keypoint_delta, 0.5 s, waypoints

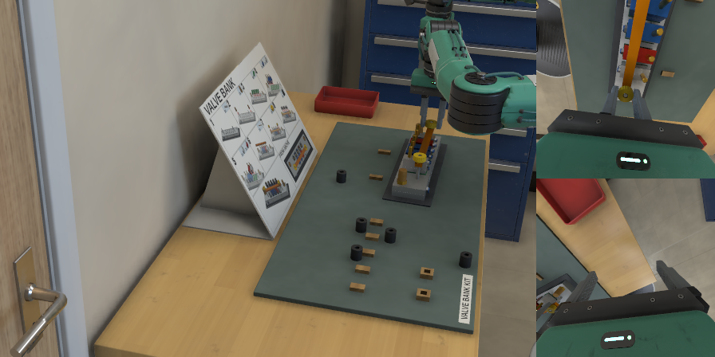R 451 686 2039, 0 100 0, 57 0 82, 110. L 402 742 1751, 0 100 0, -95 0 31, 27. Base. Camera 837, 1 46 89, 100 -2 0

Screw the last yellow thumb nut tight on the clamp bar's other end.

R500500500500500500500500500 L501500500540500505457500494 B500500500
